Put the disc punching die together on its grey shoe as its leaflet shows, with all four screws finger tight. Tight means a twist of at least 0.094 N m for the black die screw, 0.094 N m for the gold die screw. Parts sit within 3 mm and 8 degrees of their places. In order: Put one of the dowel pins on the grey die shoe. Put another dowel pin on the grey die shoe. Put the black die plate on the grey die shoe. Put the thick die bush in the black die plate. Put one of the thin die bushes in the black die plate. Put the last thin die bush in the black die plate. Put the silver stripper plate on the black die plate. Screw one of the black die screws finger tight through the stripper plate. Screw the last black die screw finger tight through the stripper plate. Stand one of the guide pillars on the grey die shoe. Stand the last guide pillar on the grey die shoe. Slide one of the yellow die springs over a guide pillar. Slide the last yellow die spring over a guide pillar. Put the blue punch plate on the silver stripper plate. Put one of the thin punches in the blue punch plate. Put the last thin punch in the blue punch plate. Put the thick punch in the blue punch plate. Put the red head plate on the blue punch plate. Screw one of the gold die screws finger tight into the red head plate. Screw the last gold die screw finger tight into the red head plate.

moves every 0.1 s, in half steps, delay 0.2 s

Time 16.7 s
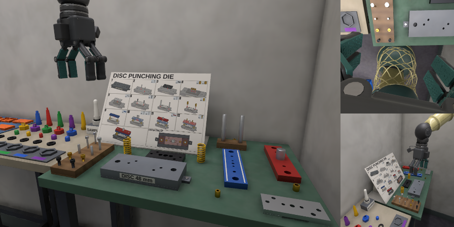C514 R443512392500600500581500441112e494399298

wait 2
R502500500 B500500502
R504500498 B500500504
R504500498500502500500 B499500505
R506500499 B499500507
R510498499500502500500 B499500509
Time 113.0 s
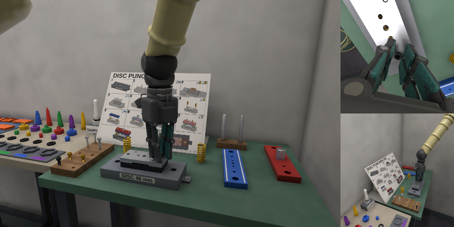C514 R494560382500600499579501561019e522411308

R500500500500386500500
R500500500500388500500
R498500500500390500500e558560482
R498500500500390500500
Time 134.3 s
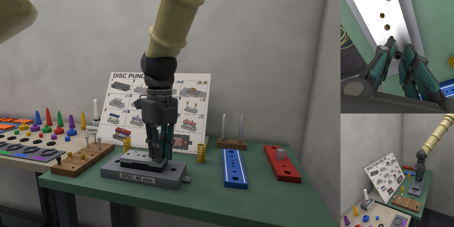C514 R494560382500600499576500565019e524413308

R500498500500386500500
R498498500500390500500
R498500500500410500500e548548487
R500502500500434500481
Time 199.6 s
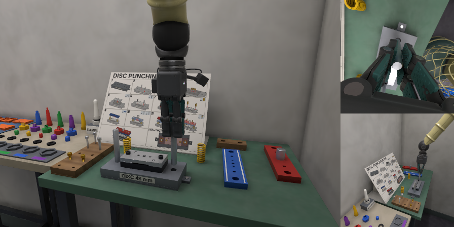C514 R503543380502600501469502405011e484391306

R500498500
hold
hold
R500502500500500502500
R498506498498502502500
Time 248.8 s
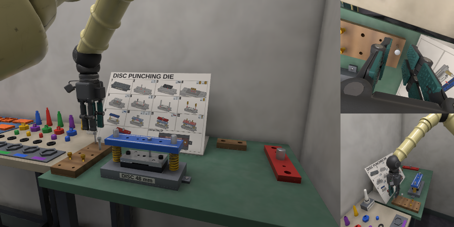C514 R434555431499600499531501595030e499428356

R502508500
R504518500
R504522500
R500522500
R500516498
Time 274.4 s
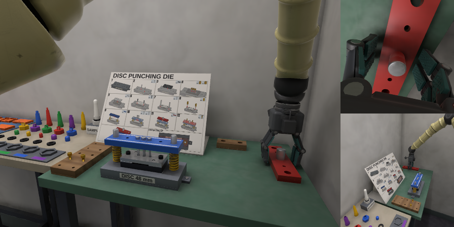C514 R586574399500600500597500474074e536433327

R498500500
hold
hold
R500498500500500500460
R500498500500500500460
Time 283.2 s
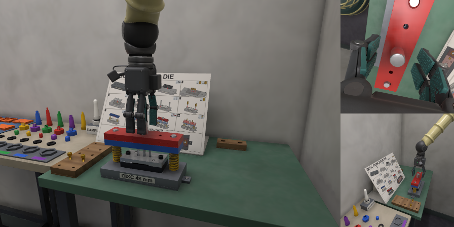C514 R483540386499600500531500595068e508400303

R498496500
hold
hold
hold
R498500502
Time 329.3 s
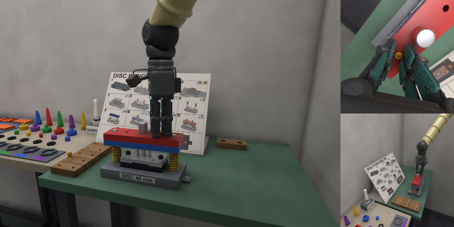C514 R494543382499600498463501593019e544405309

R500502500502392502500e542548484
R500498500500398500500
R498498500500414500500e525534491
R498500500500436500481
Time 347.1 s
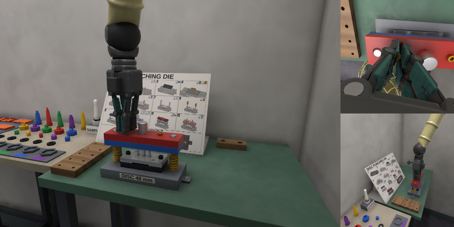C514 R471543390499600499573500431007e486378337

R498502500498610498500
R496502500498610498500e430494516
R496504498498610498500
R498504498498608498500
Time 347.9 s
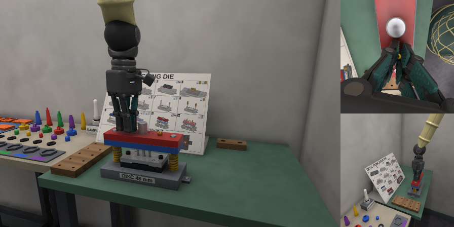C514 R471543390499600499433499426007e459376342

R496504498498594498500e434512515
R496504498498572498512
R498504498498542500500
hold
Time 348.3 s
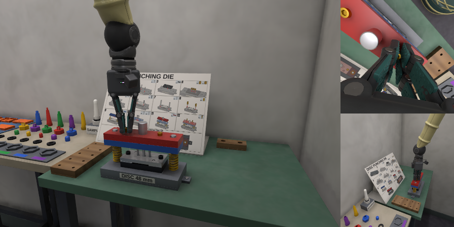C514 R471543390500600499400500502007e441377345

hold
hold
R498500500
hold
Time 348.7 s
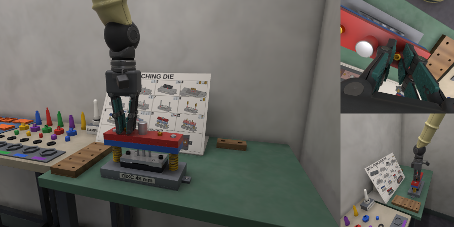C514 R471543390500600499401500514019e440378346

hold
hold
hold
R500500500500476500500
R500500500500448500500
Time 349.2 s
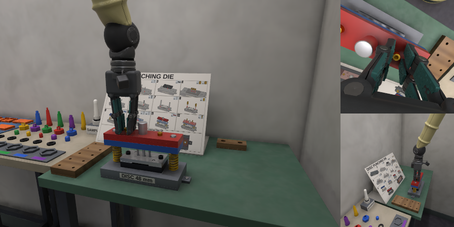C514 R471543390500600498401500514019e440378346

R500500500500418502500e560490488
R500498500502396502500
R500498500502384502500
R498498498500382502500
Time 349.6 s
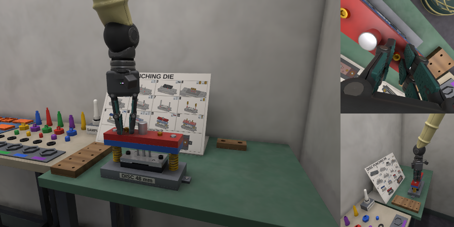C514 R471543390500600498402500479019e446377345

R498500498500384502500e582498487
R500500500502384502500
R502500500502384504500
R500498500500384502500
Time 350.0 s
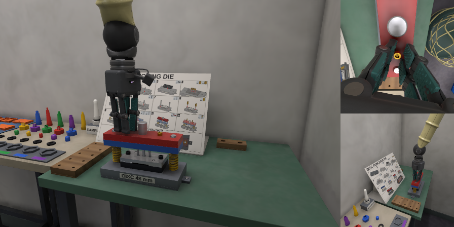C514 R471543390500600498453499412018e462376342

R500498500500384502500e580510487
R500498500500386502500e586516485
R498500498500386502500
R500500500502384502500e592526484
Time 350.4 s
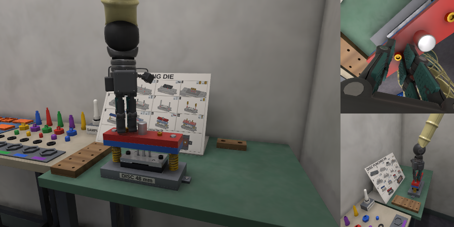C514 R471543390499600498548499412019e484378337

R500498502502386502500
R500498500502384502500e601540481
R500500500500384502500
R500500500500386502500e594550482
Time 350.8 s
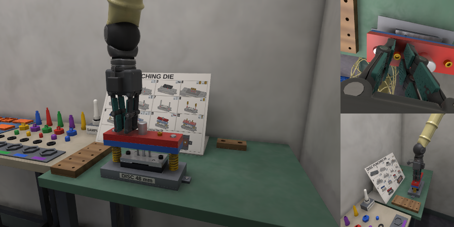C514 R471543390499600498595500470019e499382335

R500498502502386502500e588552483
R500498500502386502500e582554485
R500500500502386500500e572554488
R500500500500388500500
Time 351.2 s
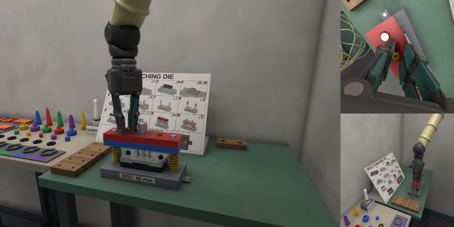C514 R471543390499600498584502553019e520393330

R498500500500390502500e557550490
R498498500500392502500
R500500500502392502500e545546491
R500500500502394502500e541546490
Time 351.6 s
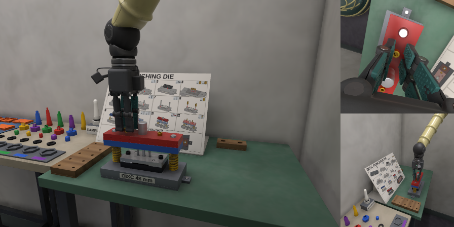C514 R471543390500600498516502599019e534404328

R500500500500394500500e537542492
R500500500500396500500
R498500500500394502500e529536495
R498498500500394502500
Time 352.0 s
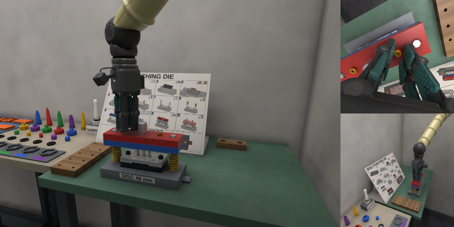C514 R471543390500600498440501580019e542413326

R500500500500396502500e525532495
R500500500502396502500
R500500500502398500500e521530494
R498500500500414500500
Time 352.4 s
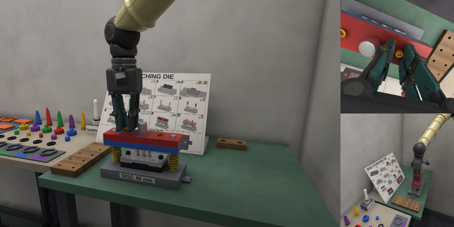C514 R471543390500600498400500504019e549422324

R498500500500436500481
R500500500500464500500
hold
hold
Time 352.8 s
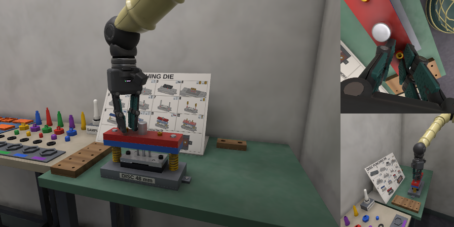C514 R471543390500600499414499449005e551425324

hold
hold
R500500500500526500500
R500500500500552500500e496492500
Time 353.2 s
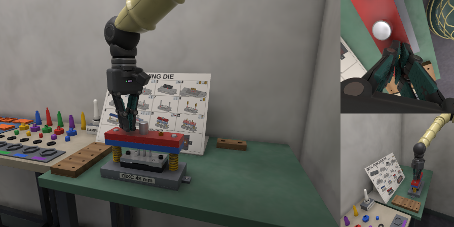C514 R471543390500600498415499447003e551425324

R500500500500578498500
R500500500500596498500e483478504
R500500500500604498500
R500500500500606500500e479472504
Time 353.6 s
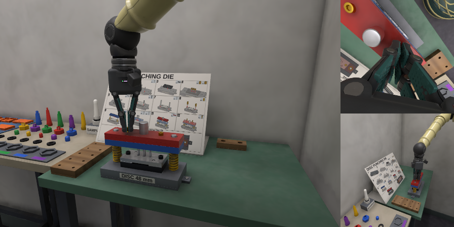C514 R471543390500600499400500497003e549422324

R498500500498606498500
R498500500498606498500e473468507
R498500500498606498500
R500500500500606498500e469464507
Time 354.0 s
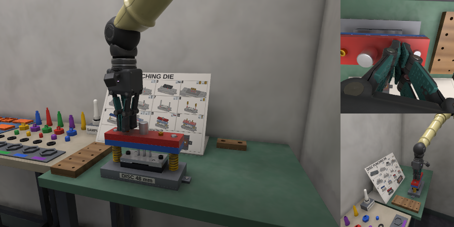C514 R471543390500600498422501562003e545416325

R500502500500606498500
R498502500500608498500e459458510
R498502500498610498500
R498502500498610498500e448454512
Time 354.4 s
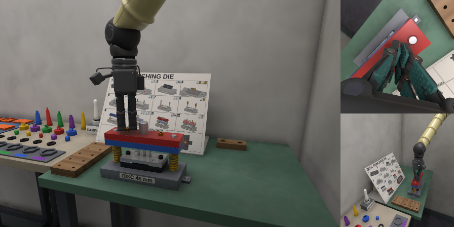C514 R471543390499600498490502600003e539409327

R498502500498610498500
R498502500498612498500e432448517
R498504500498614498500e424448518
R496504500498616498500e415448519
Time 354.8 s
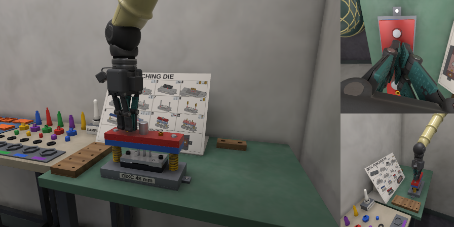C514 R471543390499600498567502574003e528399329

R496504500498616496500e407450522
R496504500498616496500
R496504500498616498500
R496504498498616498500e403464522
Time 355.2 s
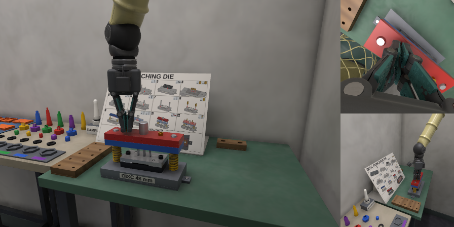C514 R471543390499600498600501497003e511388332

R496504498498616498500
R496506498498618498500
R496506498498616498500e413484521
R496506498498614498500
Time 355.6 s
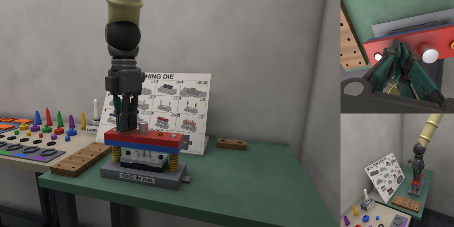C514 R471542390499600499561500421003e490379336

R496506498498616498500
R496506498498616498500
R496506498498616498500e426500518
R496506498498614498500
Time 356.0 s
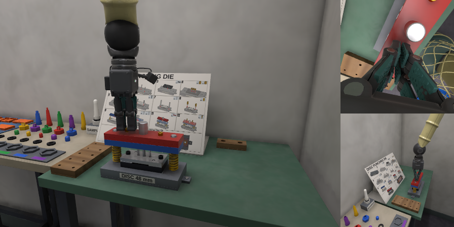C514 R472542390499600499479499402003e472376339

R496506498498614498500
R494506497496616498500
R494506497496612498500e425512520
R494506497498592500500
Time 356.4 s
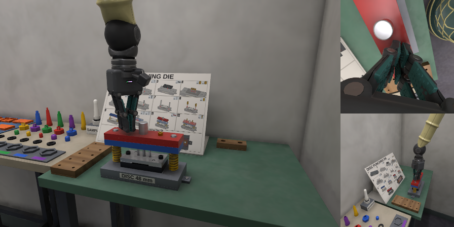C514 R472542390500600499412499453003e456375342

R496506498498566500513
R496506498498536500500
hold
hold
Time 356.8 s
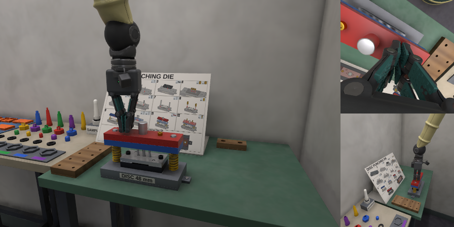C514 R471542390500600499401500512007e444377345

hold
hold
R498500500
hold
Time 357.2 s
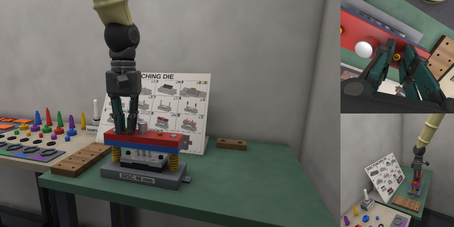C514 R471543390500600498401500514019e442378346

hold
hold
hold
R500500500500476500500
R500500500500448500500
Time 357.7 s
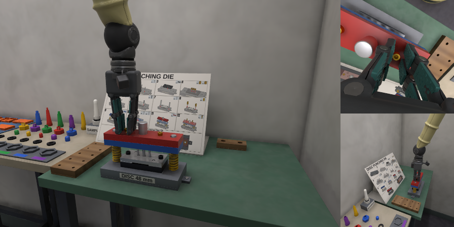C514 R471543390500600498401500514019e442378346

R500500500500418502500
R500498500502396502500
R500498500502386502500e582492485
R498500498500384502500
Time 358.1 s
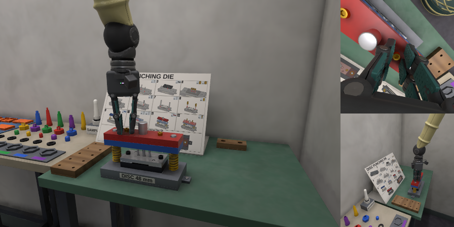C514 R471543390500600498403500478019e448377345

R498500498500384502500
R500502500502384502500
R500500500502384502500e582506485
R500498498500384502500
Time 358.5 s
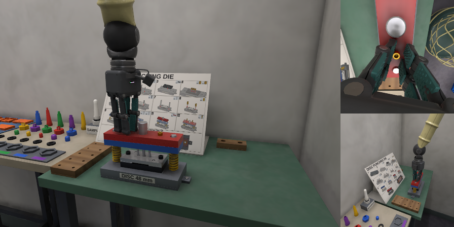C514 R471543390500600498453498412019e464376342

R500498500500386502500
R500500502500386502500e586518485
R498500500500384502500
R500500498502384502500e596530482
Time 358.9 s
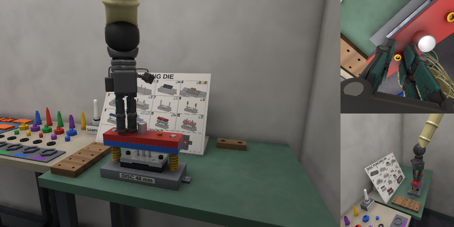C514 R471543390500600499537499407019e481377338

R500500500502384502500
R500500500500384502500
R500498500500384502500e599548481
R500498500502384502500e597552480
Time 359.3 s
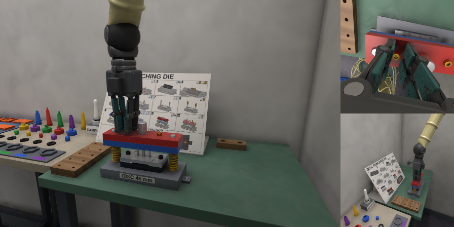C514 R471543390499600499595500469019e501383334

R500500500502384502500e588554483
R500500500500384500500
R500498502500386500500e570554487
R498498502500388502500
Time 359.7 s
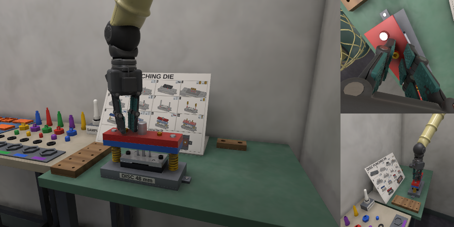C514 R471543390499600498585502553019e522394330

R500500500502390502500e556550488
R500500500502390502500
R498500498500392502500e543546491
R498500500500394502500
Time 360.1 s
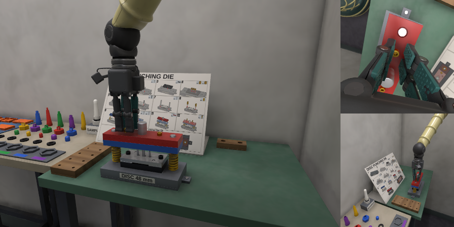C514 R471543390500600498516502599019e535405328

R500500500500394500500e533538494
R500500500500396500500
R500500500500396502500e529534493
R498500500500396502500
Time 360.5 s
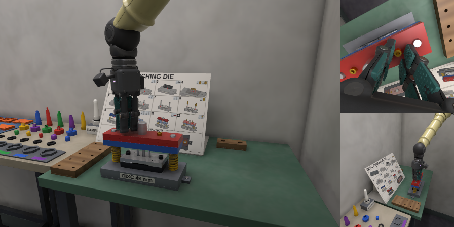C514 R471543390500600498439502580019e543414326

R500500500502394502500e525532495
R500500500502394502500
R500500498500396502500e519532496
R500500500500414500500
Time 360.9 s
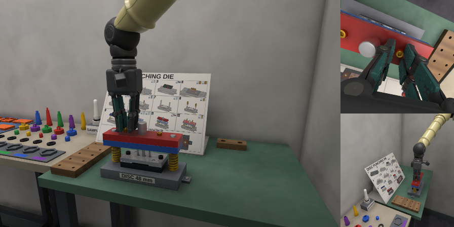C514 R471543390500600498400500503019e550422325

R500500500500436500481
R498500500500464500500
hold
hold
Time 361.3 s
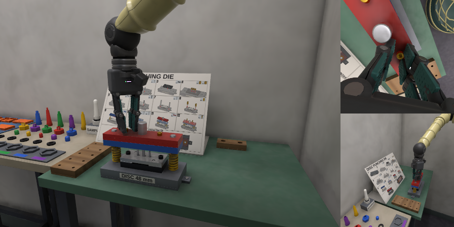C514 R471543390500600498413499451016e551425324

hold
hold
R500500500500524500500e500500500
R500500500500552500500
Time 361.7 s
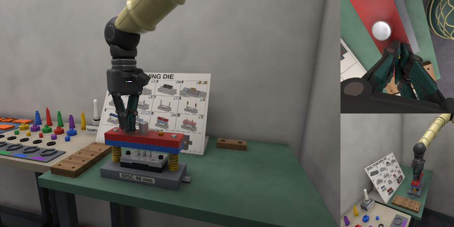C514 R471543390500600498415499447003e551426324

R500500500500578498500e490484503
R500500500500596498500
R500500500500602498500
R500500500500606498500e477470506
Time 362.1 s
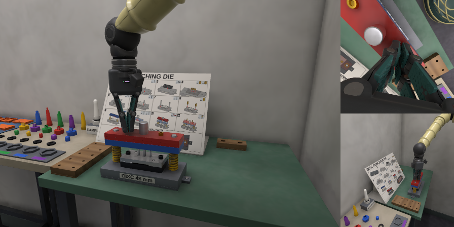C514 R471543390499600498402499479003e550424324

R500500500498606498500
R500500500498606498500e475470507
R498500500500606498500
R498500500500606498500e471464507
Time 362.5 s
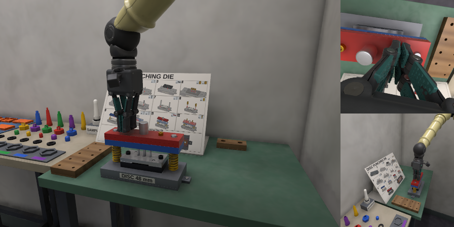C514 R471543390499600498422501562003e545416326

R498500500500606498500
R498500502498606498500e463460508
R498500500498608498500
R498500500500612498500e451454511
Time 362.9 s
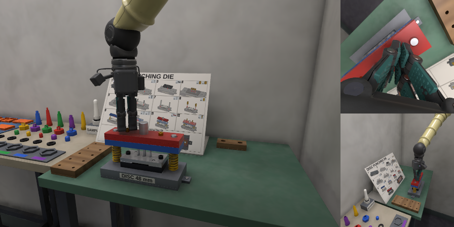C514 R471543390499600498481501598003e540410327

R498502500500612498500
R498502500498614498500
R498502500498614498500e428448516
R496502500498616498500
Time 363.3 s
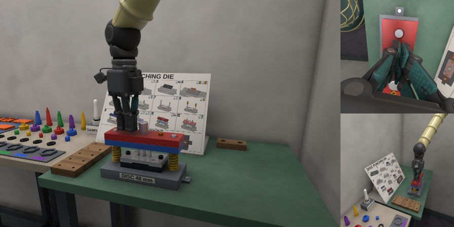C514 R471543390499600499559502581003e530400329

R496502500498616498500e413450519
R496502500498616498500
R496502500498616498500
R496504500498616498500e403462522
